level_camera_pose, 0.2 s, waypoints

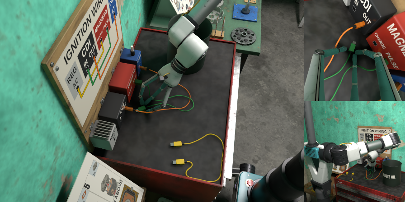R -39 844 550, -57 80 -20, -34 0 94, 22, tips 0 -35 200, 8 5 200, -5 5 199. Camera 857, -1 83 55, 100 1 0
R490711387443580480466500594022t500500500i500500500m500500500

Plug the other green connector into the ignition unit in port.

R488710386444580477461500592025m491498502
